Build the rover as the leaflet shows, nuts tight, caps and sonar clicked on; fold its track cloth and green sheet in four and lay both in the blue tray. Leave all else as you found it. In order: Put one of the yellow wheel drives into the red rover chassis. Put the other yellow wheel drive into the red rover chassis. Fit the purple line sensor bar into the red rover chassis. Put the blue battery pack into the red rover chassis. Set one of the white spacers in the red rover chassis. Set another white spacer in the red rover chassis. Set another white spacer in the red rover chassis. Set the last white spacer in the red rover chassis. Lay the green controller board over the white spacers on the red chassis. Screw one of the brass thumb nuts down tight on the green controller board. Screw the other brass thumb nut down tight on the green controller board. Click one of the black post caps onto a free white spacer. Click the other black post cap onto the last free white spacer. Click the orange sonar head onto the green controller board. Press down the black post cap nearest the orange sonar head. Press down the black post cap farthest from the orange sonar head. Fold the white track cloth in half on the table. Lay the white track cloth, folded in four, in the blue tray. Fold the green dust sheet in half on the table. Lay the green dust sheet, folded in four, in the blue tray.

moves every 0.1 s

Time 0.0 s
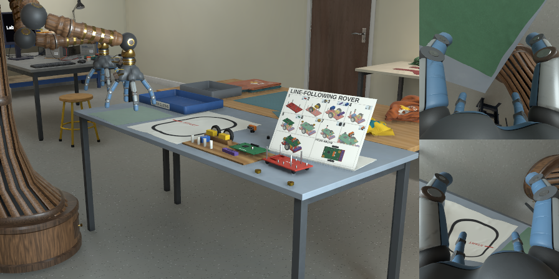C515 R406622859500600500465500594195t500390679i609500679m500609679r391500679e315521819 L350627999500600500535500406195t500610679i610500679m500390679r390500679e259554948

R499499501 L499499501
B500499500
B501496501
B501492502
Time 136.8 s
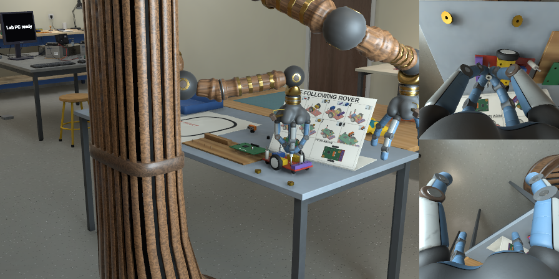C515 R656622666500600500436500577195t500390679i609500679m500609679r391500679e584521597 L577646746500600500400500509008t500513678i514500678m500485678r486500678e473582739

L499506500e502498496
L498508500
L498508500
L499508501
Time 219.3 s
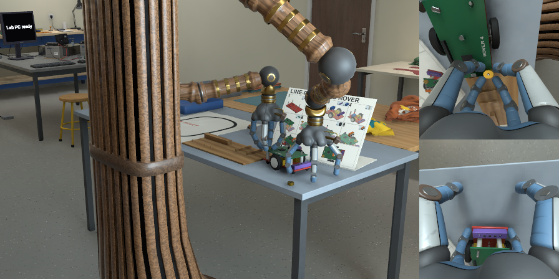C515 R596663732500600500401500516152t500414679i586500679m500586679r414500679e590550637 L557649771500600500476500403030t500525679i526500679m500475679r475500679e453590760

L499501501500455500500
L499501501500457500500
L499501501500474500500
L499501500500492500500
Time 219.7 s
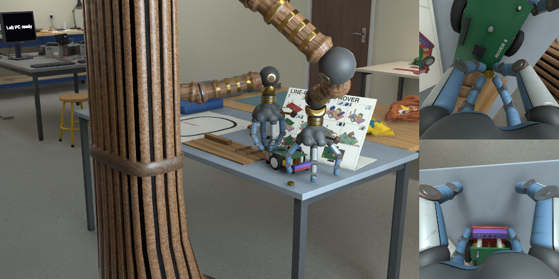C515 R596663732500600500401500516152t500414679i586500679m500586679r414500679e590550637 L557650772500600500526500403030t500525679i524501678m500475679r475500679e454590760

L499500500500499500500
Li502498501
Lt500498501i499499501m500503500r503500500
Rm500499501 Lt500496501i496499501m500506500r506500500
Lt500495500
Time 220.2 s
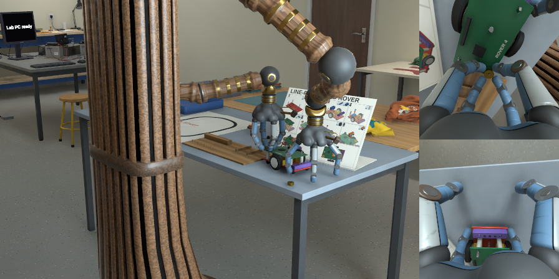C515 R596663732500600500401500516152t500414679i586500679m500586679r414500679e590550637 L557649772500600500526500403026t500523679i523500679m500477679r477500679e454590760

Lt500494500i494500500m500506500r506500500
Lt500498499i498500499m500503499r503500499
Lt500491495i487500493m500514492r515500492
Lt500484490i477500485m500525484r525500484
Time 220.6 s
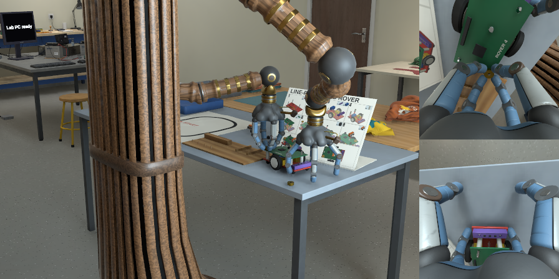C515 R596663732500600500401500516152t500414679i586500679m500586679r414500679e590550637 L557649772500600500526500403020t500520679i520500679m500480679r480500679e454590760

Rm499498500 Lt500483490i475500485m500525484r525500484
Li477499486m499524485
Rm499498499 Lt500483490i476499485m499525484r525501484
Rm499499499 Li475499485m499526484
L498500500500501500500
L498500500500506500500
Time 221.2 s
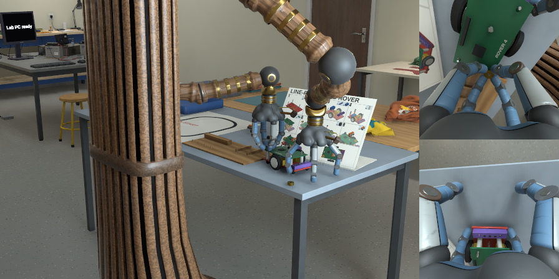C515 R596663732500600500401500516152t500414679i586500679m500586678r414500679e590550637 L557650772500600500525500403017t500519678i519500678m501481679r482500678e454590760

L498500500501512500500
L498500500501515500500
L498500500500515500500
L498500500500515500500i475502484m502526483r526498483
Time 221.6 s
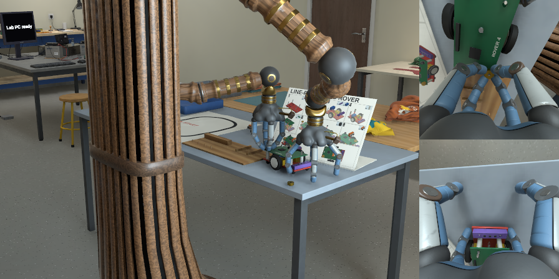C515 R596663732500600500401500516152t500414679i586500679m500586678r414500679e590550637 L557650772500600500504500400017t500518678i518498678m497481679r482502678e453590760

L498500500500515500500
Rm499499501 L498500500500515500500t500483490i476504485m505526483r526495484
L498500500499515500500
L498500501499509500500i476507485m509527483r526493484
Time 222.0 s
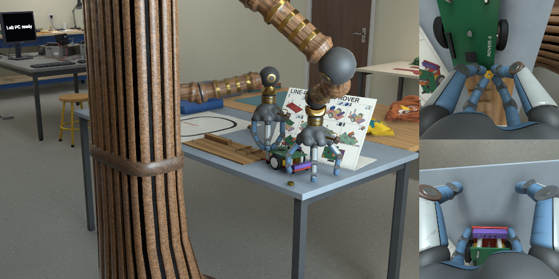C515 R596663732500600500401500516153t500414679i586500679m500586679r414500679e590550637 L557650772500600500482500402017t500518678i518496678m494481678r482504678e453590760

Li476508485m510527483r525491484
L498500500500501500500i477509485m512527483r525490484
Rm499498500
Li476511485m513527483r525489484
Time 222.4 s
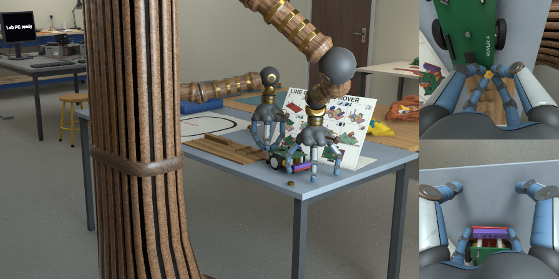C515 R596663732500600500401500516153t500414679i586500679m500586679r414500679e590550637 L557650772500600501480501402017t500518678i518496678m494481678r482504678e454590760

hold
Lt499483490i476512485m514527483r525488484
hold
Rm500497500 Lt499483490i476513484m515527482r524488484
L498500500499502500500
L499500500499505500500t499483490i476513484m516527482r524487484
L499500500499511500500
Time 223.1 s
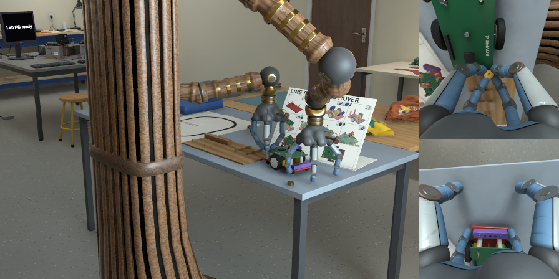C515 R596663732500600500401500516153t500414679i586500679m501586679r414500679e590550637 L557650772499600501477501403017t500519678i518497678m494481678r482502678e454590760

Rm499497500 L499500500499515499500t499483490i475514484m518527482
L499500500499516499500t499483489e501500497
L499500500499515500500t499483489i475515483m520527481r523487485
Rm498496500 L499500499499515500500t499482489i474516483m516526482
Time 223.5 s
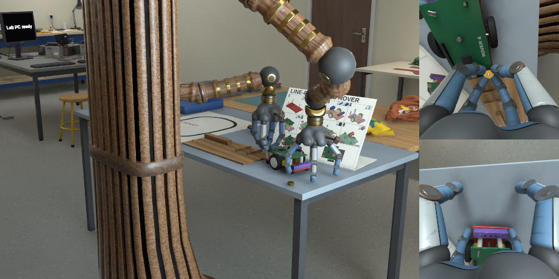C515 R596663732500600500401500515153t500414679i586500679m501587679r414500679e590550637 L557650772500600500457500410017t500519678i519496678m497482678r483502678e454590759

L499500499500512500500t498482489i473517482r524486484
Lt498481488i471518481m517527481r525485483
Rm497496500 L499500497500503500500t499479487i471517480r521496487
Lt499478486i470517479r520499487
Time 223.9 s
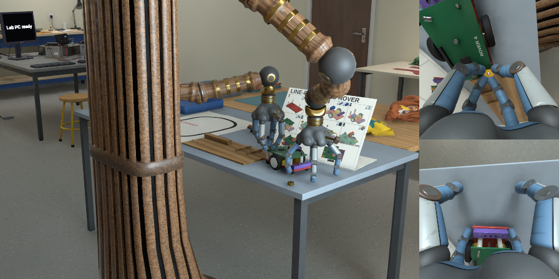C515 R596663732500600500401500515153t500414679i586500679m501587678r414500679e590550637 L557650772500600500451500413016t500520678i520496678m499483677r486493676e453590760

Rm497495500 Lt499478487i470515479m512526482r518500488
Lt499489494i485504492m504513493r509500495
Lt500501500i500500501m500500501r500499500
Rm497495501 Li501501500m501499500r499499500
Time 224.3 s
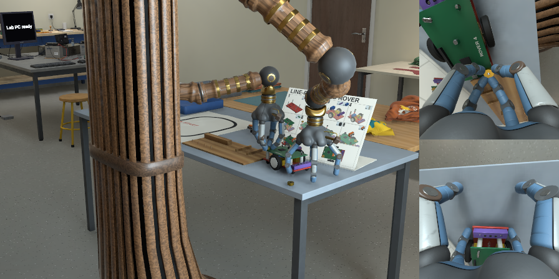C515 R596663732500600500401500515153t500414679i586500679m500586678r414500679e590550637 L557650772500600500451500413019t500521678i520494679m497482679r484493677e454590760

Lt500502500i502502500m502499499r499500499
Lt500502500i503502500m502499499r499500499
Lt500503500i504502500m502498499r498500499
Li504503501
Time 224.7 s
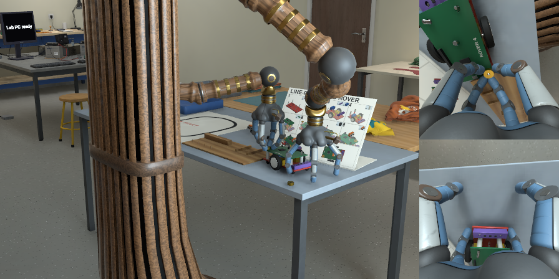C515 R596663732500600500401500515152t500414679i586500679m500586679r414500679e590550637 L557650772500600500450500413025t500524678i523495678m498479678r482492676e454590760

Lt500501500i504503501m502498500
L499500500m502499500
Li503501501
Li503501501m500501499
Lm499501500
hold
Li503500502
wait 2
L499500500
Rm497496500 Li503499502
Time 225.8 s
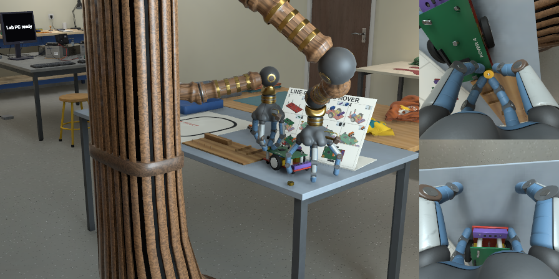C515 R596663732500600500401500515152t500414679i586500679m500586679r414500679e590550637 L557650772500600500450500414026t500524679i524497678m499478678r481492676e454590760

R500499500 L499499500t500505500i509501502m500493500r492503502
R501498498 L499497500t500511500i517502501m501487500r485505502
R503496494 L499494500t500516501i524503501m501482501r480506503
R506494491 L499491500t500518500i521502499m501480501r479504501
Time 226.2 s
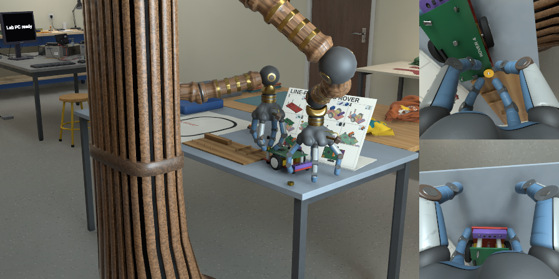C515 R597662731500600500401500515152t500414679i586500679m498585679r414500679e591550636 L557649772500600500450500414048t500535679i539499679m500467678r468497678e454590760

R509491487 L499487500t500518500i515501499m500480501r479502501
R511486483m500496500 L499484500t500517500i513500500m500481501r480501501
R509487485m501498500 L498486500t500517500i514500500m500481500r480501500
R503493493m502502500 Lt500517500i516500500m500481500r481501500
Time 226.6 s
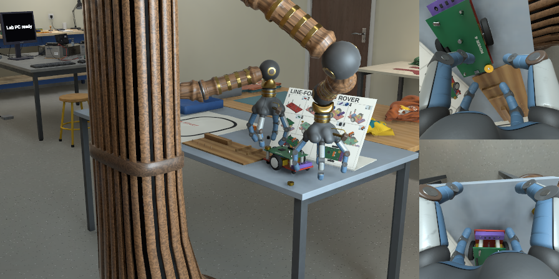C515 R602658724500600500401500516149t500414679i586500679m498582679r414500679e591545630 L557643772500600500450500414094t500558679i558500679m500444679r444499679e454590759

Rm502503500 Lt500517500i518500500m500481500r481501500
Rm501503500 L499500501t500518500i518500500m500482500r482500500
Lt500518500i518500500m500482500r482500500
R498498499500499500500t500506500i495500500m500494500r505500500 L499499501500501500500t500517500i518500500m500482500r482500500
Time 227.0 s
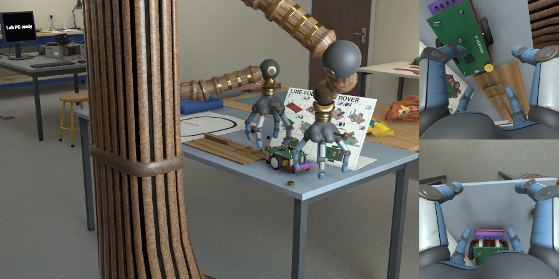C515 R602657724500600500401500516151t500414679i586500679m500585679r414500679e592545630 L557643772500600500450500414140t500581679i579500679m500421679r421500679e455590759

R497496496500497500500t500511500i490500500m500488500r510500500 L498499502500504500500t500515500i518500500m500482500r482500500
R496494494500495500500t500512500i488500500m500488500r512500500 L497499503500507500500t500517500i518500500m500482500r482500500
R495491492500492500500i488500500m500488500r512500500 L496499505500510500500t500515500i518500499m500482499r482500499
R494490491500491499500t500504500i488500500m500488500r512500500 L496499507500512500500t500511500i513500499m500487499r487500499
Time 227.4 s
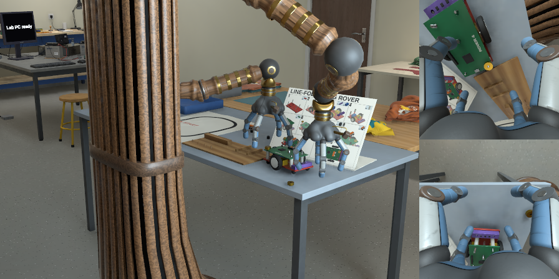C515 R600655722500600500400500508126t500426679i574500679m500572679r426500679e593542627 L556642773500600500441500419186t500602679i603500679m500397679r397500679e454590760

R494491491500491500500t500503500i488500500m500488500r512500500 L496499507500512500500t500507500
R493491491500490500500t500506500i488500500m500488500r512500500 L496499507500512500500t500505499
R493492492500490500500t500511500i488500500m500488500r512500500 L497499507500512499500t500502499
R492494493499491500500t500512500i488500500m500488500r512500500 L497499507500512499500
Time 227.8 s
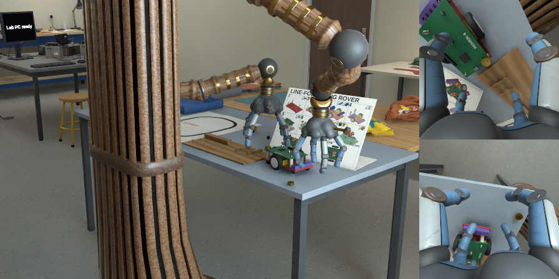C515 R598652718500600500400500493105t500433679i559500679m500558679r441500679e595536624 L555642776500600500427500432195t500610679i610500678m500390679r390500678e453590761

R492495493499491500500t500512500i488500500m500488500r512500500 L496499507500512500500
R492496494500490500500t500512500i488500500m500488500r512500500 L496500507500512500500
R492498493500490500500t500512500i488500500m500488500r512500500 L496500507500512500500
R491499494500491501500t500512500i488500500m500488500r512500500 L496499506500512500500
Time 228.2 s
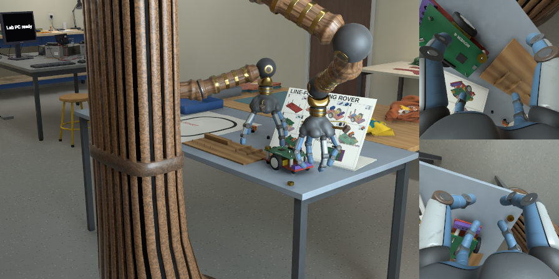C515 R595650715501600500403501478074t500449679i545500679m500543679r455500679e597532622 L554642780500600500415500447195t500610678i610500678m500390679r390500678e453590762

R491499495500491501500t500512500i487500500m500488500r513500500e502496499 L496499506500512500500
R490499496500491500500t500512500i488500500m500494500r512500500 L496499507500512500500
R489498496500491500500t500512500i494500500m500494500r506500500 L496499507500512500500
R489498497500490500500t500502499i497500499m500496499r503500499 L497499507500512500500
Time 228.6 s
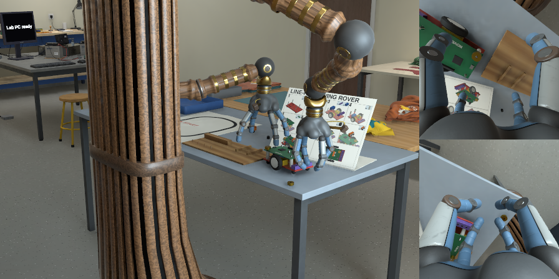C515 R591650713500600500407500464049t500465679i532500679m500533679r468500679e598530622 L553642782500600500406500465195t500610678i610500678m500390679r390500678e452590763

R490499497500490500500t500504498i491500497m500489497r509500497 L497499507500512500500
R490499497500491500500t500504500i499500500m500498500r501500500 L496499507500512500500
R489499497500491500500t500505499i495500498m500496498r505500498 L496500507500511500500
R488499497500490500500t500508497i490500495m500491495r510500495 L496499507500511500500
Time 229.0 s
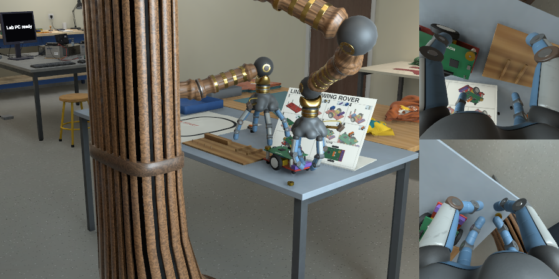C515 R587650711500600500413500451038t500470678i527500678m500527678r473500678e600527623 L552642785500600500401500483195t500610678i610500678m500390679r390500678e452590763

R489499497500490500500t500499501i502500501m500502501r498500501 L496499507501512500500
R489499497500491500500t500501500i499500500m500499500r501500500 L496499507501512500500
R488499497500491500500t500497502i508500503m500508503r492500503 L496499507500512500500
R488499497500491500500t500499501i505500502m500505502r495500502 L496499506500512499500
